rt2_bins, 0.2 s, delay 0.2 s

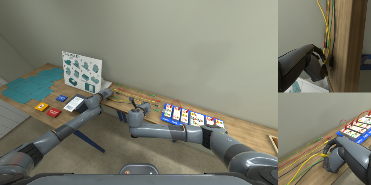R 513 -13 63, 63 33 -71, 32 -94 -15, 0, tips 14 39 107, 25 56 109, 6 45 63, -14 43 56. L 667 274 13, 66 31 -69, -58 79 -20, 0, tips 17 -36 107, 25 -57 108, 6 -44 64, -13 -42 57. Base. Head 0 48. Camera 130 0 624, 67 0 -74, 0 -100 0

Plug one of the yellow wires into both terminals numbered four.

0 123 120 127 110 146 140 255 128 128 128 128 128 128 128 128 128 128 128 128 123 121 133 104 137 145 254 128 129 129 128 127 129 128 128 128 128 128 128 128 128 128 128 128
